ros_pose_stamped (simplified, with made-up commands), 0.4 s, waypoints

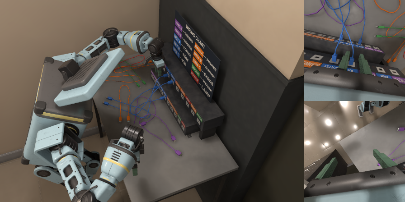R 361 -323 241, 0 1 -100, 2 100 1, 110. L 556 310 193, 10 3 -99, -27 96 0, 29. Base. Camera 347 -1015 1388, 9 67 -74, 99 -12 1
right_pose: {position: {x: 0.3605, y: -0.3229, z: 0.2406}, orientation: {x: 0.008, y: 1.000, z: 0.006, w: 0.001}}
right_gripper: {position: 0.1100}
left_pose: {position: {x: 0.5556, y: 0.3104, z: 0.1930}, orientation: {x: -0.136, y: 0.989, z: 0.007, w: 0.052}}
left_gripper: {position: 0.0290}
base: {forward: 0.0000, left: 0.0000, turn_left: 0.000}

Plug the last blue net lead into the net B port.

right_pose: {position: {x: 0.3604, y: -0.3230, z: 0.2408}, orientation: {x: 0.008, y: 1.000, z: 0.006, w: 0.001}}
left_pose: {position: {x: 0.5557, y: 0.3105, z: 0.1931}, orientation: {x: -0.137, y: 0.989, z: 0.007, w: 0.050}}
base: {forward: 0.0000, left: 0.0022, turn_left: 0.011}
